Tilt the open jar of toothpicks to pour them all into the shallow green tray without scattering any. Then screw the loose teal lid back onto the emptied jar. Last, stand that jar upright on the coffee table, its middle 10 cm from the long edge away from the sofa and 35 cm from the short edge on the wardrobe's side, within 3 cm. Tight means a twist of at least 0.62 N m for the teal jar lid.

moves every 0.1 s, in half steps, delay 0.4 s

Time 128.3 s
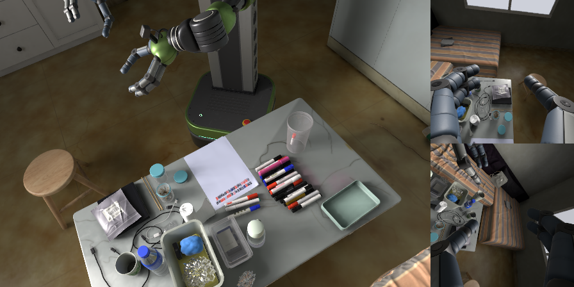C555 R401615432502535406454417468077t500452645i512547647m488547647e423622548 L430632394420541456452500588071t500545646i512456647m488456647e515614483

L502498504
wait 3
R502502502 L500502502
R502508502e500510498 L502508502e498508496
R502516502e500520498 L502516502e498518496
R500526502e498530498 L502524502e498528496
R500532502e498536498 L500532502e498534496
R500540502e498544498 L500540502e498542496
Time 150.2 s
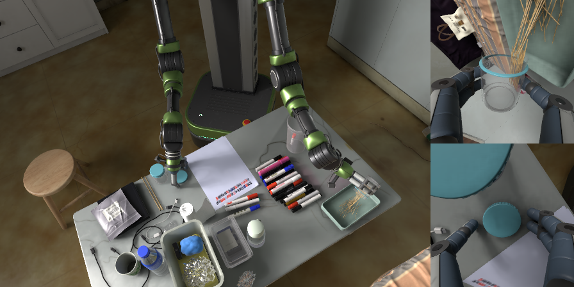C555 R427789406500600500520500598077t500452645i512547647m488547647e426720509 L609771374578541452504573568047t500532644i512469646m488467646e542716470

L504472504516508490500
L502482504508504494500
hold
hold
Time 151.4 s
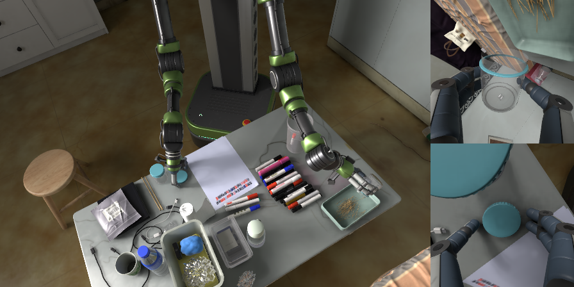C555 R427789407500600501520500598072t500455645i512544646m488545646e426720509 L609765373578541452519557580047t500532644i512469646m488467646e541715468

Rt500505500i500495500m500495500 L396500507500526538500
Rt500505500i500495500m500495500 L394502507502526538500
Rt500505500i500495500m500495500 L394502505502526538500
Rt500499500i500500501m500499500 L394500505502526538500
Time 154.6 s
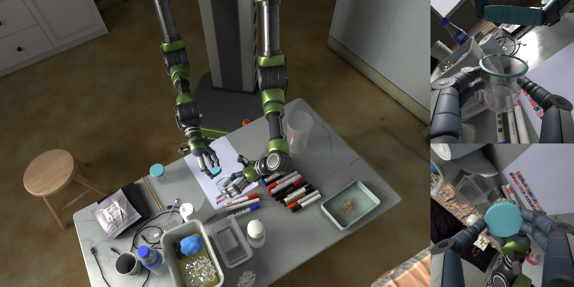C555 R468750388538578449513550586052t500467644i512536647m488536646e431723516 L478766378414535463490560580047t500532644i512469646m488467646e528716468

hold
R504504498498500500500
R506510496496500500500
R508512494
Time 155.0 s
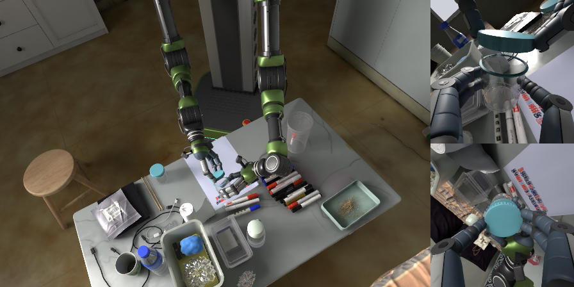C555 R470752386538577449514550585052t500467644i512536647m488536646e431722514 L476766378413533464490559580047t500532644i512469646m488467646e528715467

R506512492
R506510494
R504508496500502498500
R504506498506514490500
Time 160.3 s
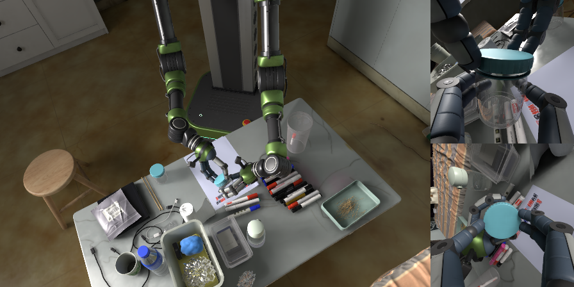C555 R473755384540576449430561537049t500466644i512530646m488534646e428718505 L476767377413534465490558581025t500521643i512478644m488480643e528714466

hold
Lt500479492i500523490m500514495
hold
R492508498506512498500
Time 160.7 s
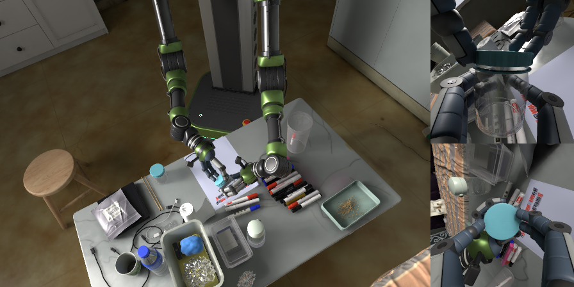C555 R473755384540576449439564546049t500465644i512529646m488534646e429719507 L476767377413534465490558581018t500519643i512482644m488486642e528714466

R492508498516532484500
R492508498520540478500
R492508498516532484500
Lt500482493i500522490m500511496
hold
R494510498502504502500 Lt500484494i500522490m500510497
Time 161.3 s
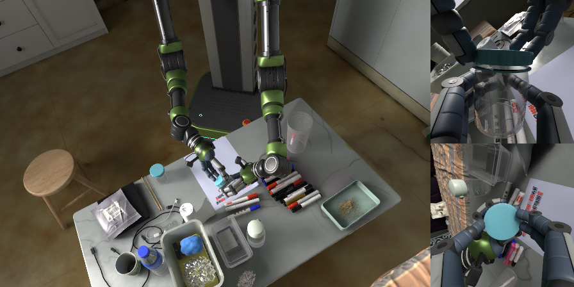C555 R473755384540576449444565552049t500465644i512529646m488534646e429720508 L476767377413534465490558581015t500517643i512483644m488488642e528714466

Rt500525493i500493499m500471492
Lt500484494i500520490m500505500
hold
R496512500502504500500
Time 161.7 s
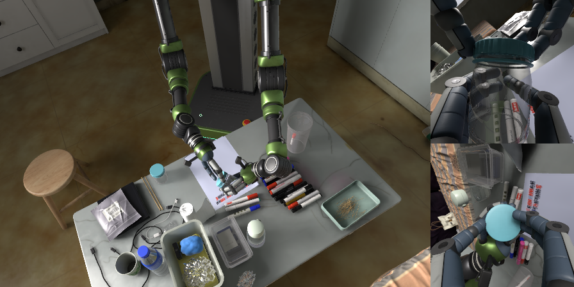C555 R473754384540576448457565562042t500469644i512518642m488537646e429720509 L476767377413534465490558581001t500510641i512489642m488495640e528714466

R496512500510522488500
R494512500518538478500 Lt500483492
R496510500516536478500
R496508498508524486500
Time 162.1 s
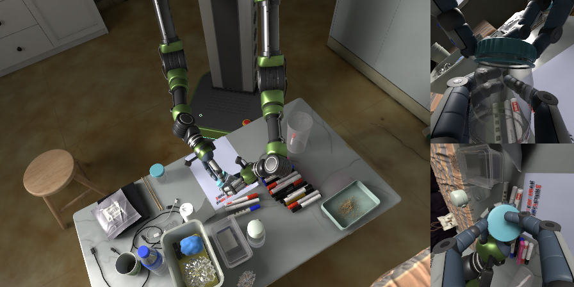C555 R473754384539576449457565563037t500470644i512512641m488538646e430720509 L476767377413534464490559580001t500511642i512490642m488496641e528714466

Lt500482492i500515492m500506498
Rt500526492i500497499m500464490
Rt500522492i500498500m500474495 Lt500484493i500514494m500507498
Rt500522491m500474494
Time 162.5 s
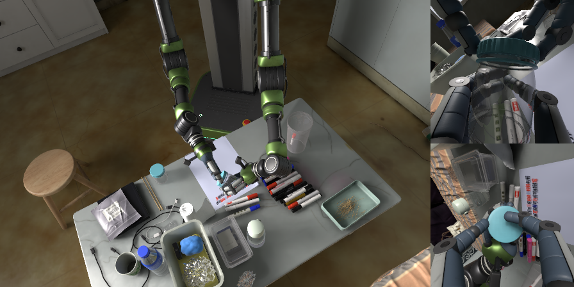C555 R472755384539576449474563573037t500471644i512511641m488539646e430721511 L476767377413535465491559580000t500511642i512494641m488496641e528714466

R502506500500502500500t500523491i500498500m500472494 Lt500484493
Ri500498499m500471493 Lt500483492
hold
hold
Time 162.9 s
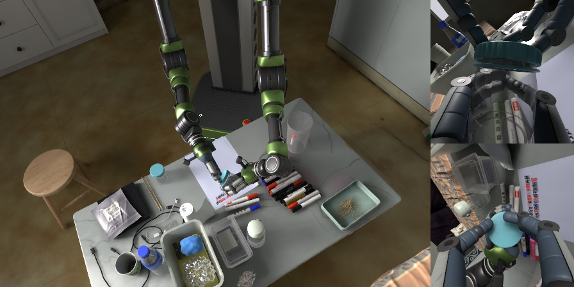C555 R472755384539576448477563575027t500478643i512510641m488534646e430721511 L477767377413534465491559580000t500508642i512497640m488498641e528714466

R496498508t500518493i500503501m500473494
R492490514500502498500t500501500i500517505m500488499
R488488516500496494500t500482503i500532507m500505501
R490488514500492488500t500475502i500533504m500512500 Lt500481491i500512495m500507498
R492490508500486482500t500477501m500516500 Lt500484493i500510496m500506498
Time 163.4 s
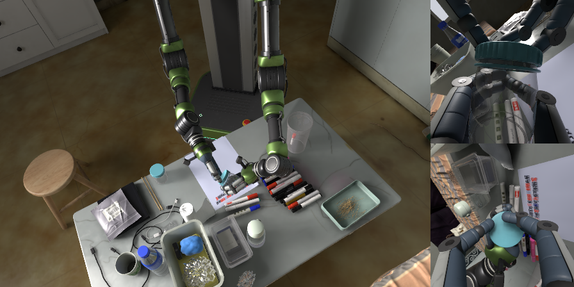C555 R472755384539576448477562575025t500479643i512508640m488535646e430721511 L477767378413534465491560580000t500508642i512498640m488498641e528714466

R496494506500484480500t500488500m500509500 Lt500490496i500506498m500502500
R496496502500484480500t500496500 Li500506498m500502500
R498496502500484480500i500502500 Li500506498m500502500
R498498502500484480500
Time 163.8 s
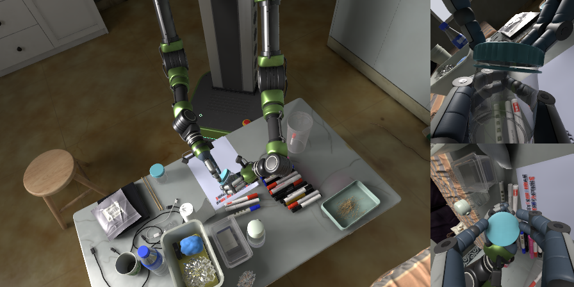C555 R471754386542576449477563575055t500464646i512535647m488537647e429722513 L476766378413533465490559580000t500507642i512498640m488498641e528715467

R500498502500482480500
R498500502500482480500 L500498502
R500500502500482480500
R498500504500484480500
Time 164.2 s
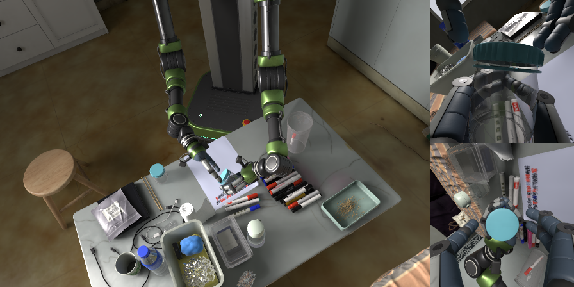C555 R471753386555570454478565573076t500452646i512545646m488546647e427721511 L476766378413533464490559580000t500507642i512497641m488497642e528715467

R500498502500484480500
R500500504500486482500
R498498502500488484500
R498498502500490488500 Lt500489495i500506498
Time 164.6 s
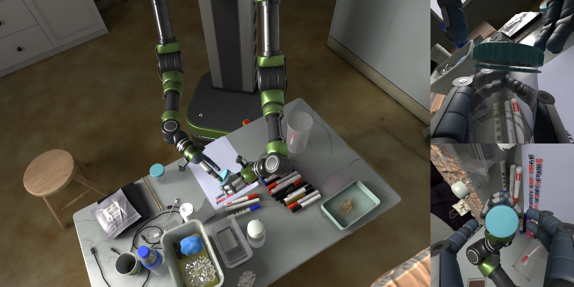C555 R471753387567563461478567571076t500452646i512546646m488546647e425719507 L476766378413533464490559580000t500507642i512497641m488496642e528715467

R498498502500492492500
hold
R500498502
hold
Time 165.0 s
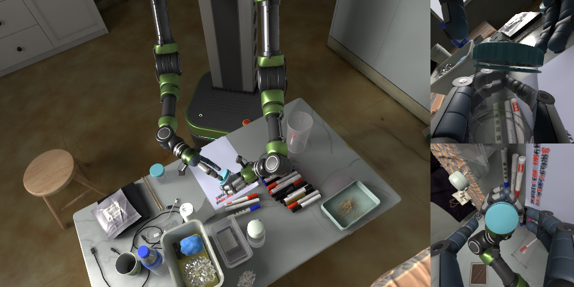C555 R471753387576556467479569569076t500452646i512546646m488546647e424717503 L476766378413533464490559580000t500507642i512497641m488496642e528715467

hold
R502498502t500502500i500498500m500499500
R506500500t500509500i500493500m500494500
R518504498500502502500t500503500i500497500m500498500
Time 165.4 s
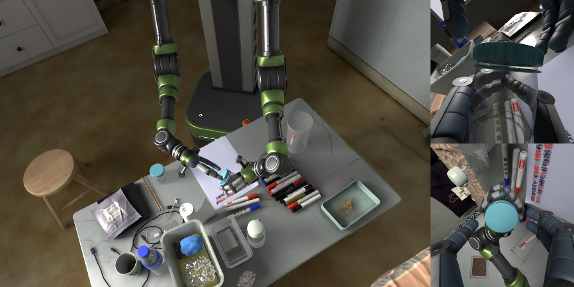C555 R471753387579553470479570569076t500452646i512546646m488546647e423716501 L476766378413533464490559580000t500507642i512497642m488496642e528715467

R526506494t500510499i500492500m500492499 Li500505499m500504499
R524506496t500498500i500502500m500501500
R516504496
R508502498m500503500
hold
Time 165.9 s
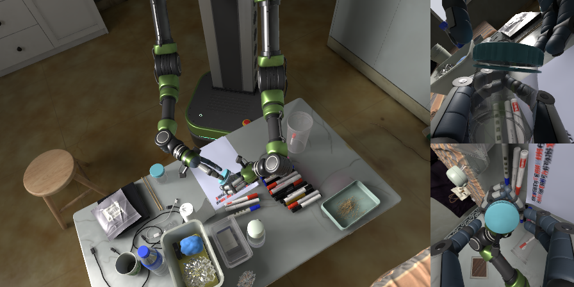C555 R473754387579553470479570569067t500458646i512541646m488543647e424716500 L476766378413533464490559580000t500507642i512497642m488496642e528715467

Rt500499500
hold
hold
Rt500505500i500495500m500495500
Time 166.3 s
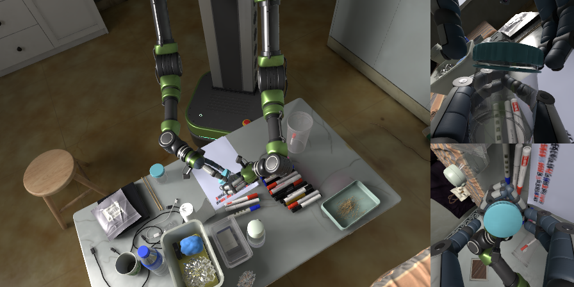C555 R476755386579554469479569569070t500456646i512543646m488543647e425715499 L476766378413533464490559580000t500507642i512496642m488496643e528715467

hold
Rt500505500i500495500m500495500
Rt500505500i500495500m500495500
Rt500505500i500495500m500495500
Rt500505500i500495500m500495500
R500498502t500501500i500499500m500499500
Rt500512498i500491499m500492499
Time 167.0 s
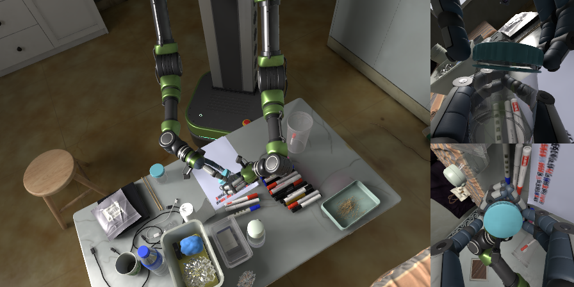C555 R476755386579554469479569569061t500460646i512539646m488539647e425715499 L476766378413533464490559580000t500507642i512496643m488496643e528715467

Rt500524493i500482496m500482496 Lt500488495
Rt500532489i500474494m500475494
Lt500485492i500508496m500506497
Rt500531489i500473493m500474493 Lt500483490i500510495m500508496
Lt500480488i500512494m500509495
Lt500481489i500511495m500508497
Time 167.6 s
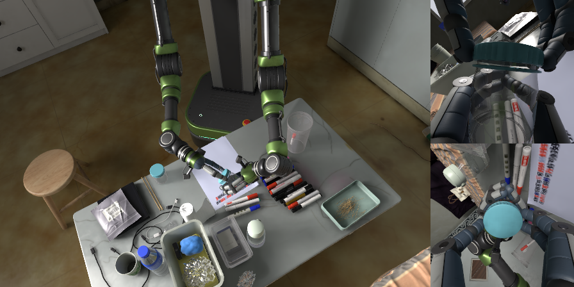C555 R476755386578554469479569569053t500465645i512536646m488535646e425715499 L476766378413533465490559580000t500507642i512496642m488496643e528715467

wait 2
Lt500491496i500505498m500504499
Lt500501500i500501500m500500499
Lt500501500i500499500m500499500
Lt500501500i500497500m500497500
Lt500502499i500496500m500496500
Lt500508501i500488502m500490502
Lt500522502i500478504m500476504
Lt500531503i500471504m500467504
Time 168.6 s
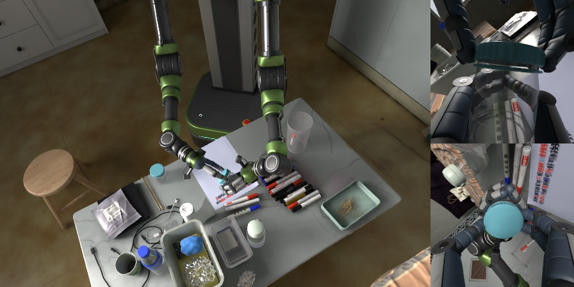C555 R476755386578554470479569569052t500467645i512536646m488535646e425715499 L476766378413534464490559580000t500509642i512497642m488496641e528715467

Li500474502m500471502
Li500483501m500484501
Lm500494500
hold
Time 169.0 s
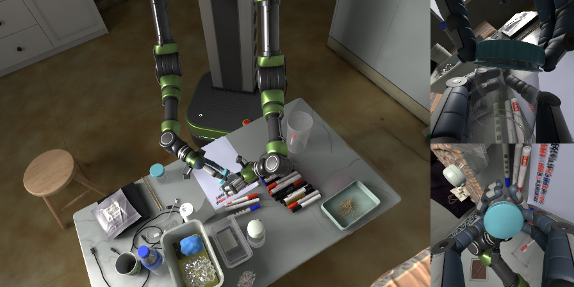C555 R476755386578554469479569569052t500467645i512536646m488535646e425715499 L476766378413533464490559580009t500515643i512489643m488489643e528715467

R500498502496498502500
R498498502490496504500 Li500499500
R498498502484492510500
R498498500476486514500
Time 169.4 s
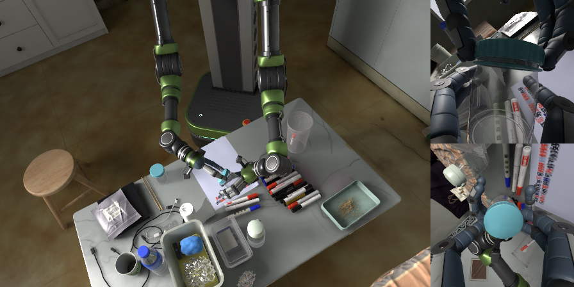C555 R476755386578554469479569569051t500467645i512536646m488535646e425715499 L476766378413533464490559580067t500543645i512459647m488458646e528715467

R498498500470482518500
R498498500466478520500
R498498502464478520500
R498496502464478522500
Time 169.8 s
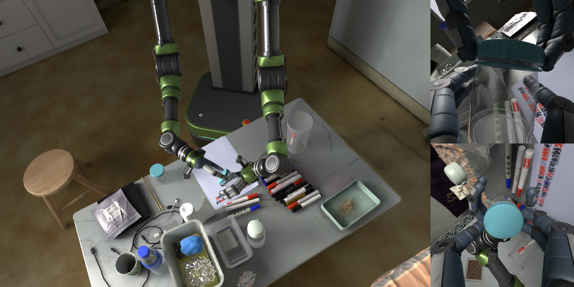C555 R476755386578555468475573564051t500467645i512536646m488535646e425715499 L476766378413533464490559580068t500543645i512459647m488458646e528715467

R498498502466480522500
R498498502466480524500
R496498502468480526500
R496500502468480526500
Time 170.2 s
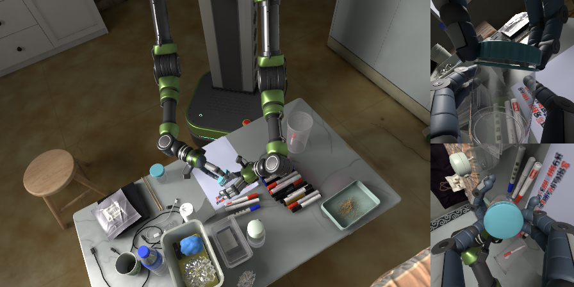C555 R475755386575557467459580545051t500467645i512536646m488535646e425713496 L476766378413533464490559580068t500543645i512458647m488458646e528715467

R496500500468480528500
R496500500468480530500
R496498500470480532500
R496498500472482532500
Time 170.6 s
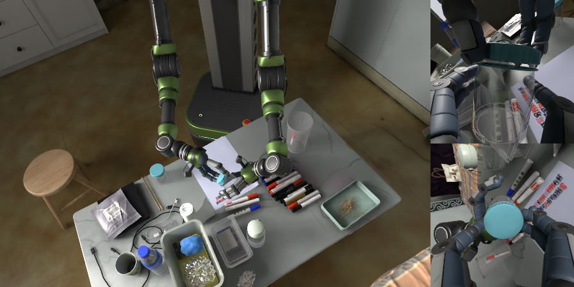C555 R475755386571561463444580523051t500467645i512536646m488535646e424711494 L476766378413533464490559580068t500543645i512458647m488458646e528715467

R494500500472482534500
R494500500474484536500
R494502500474484538500
R494502498476486540500t500530490
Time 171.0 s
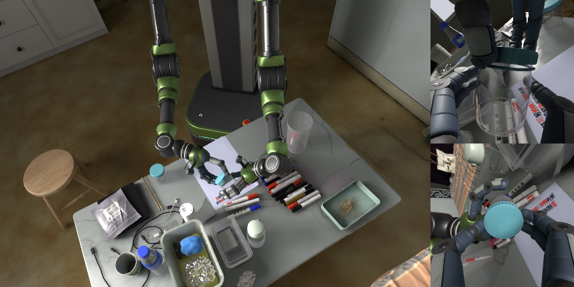C555 R474756385564565460429571502051t500467645i512536646m488535646e424710492 L476766378413533464490559580068t500543645i512458647m488458646e528715467

R492502498478486540500
R492502498480486540500
R494500498480484538500
R494500498482482538500
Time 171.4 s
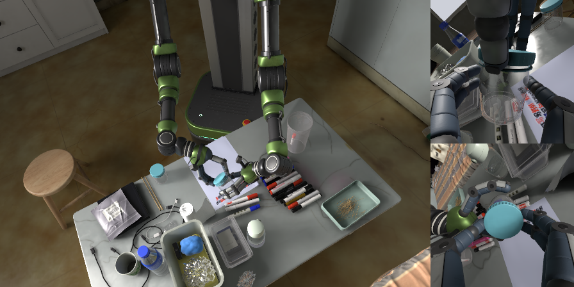C555 R473756385555570455418556486051t500467645i512536646m488535646e425710493 L476766378413533464490559580068t500543645i512458647m488458646e528715467

R496500500484480534500
R496500500486478528500
R498500502488482520500
hold
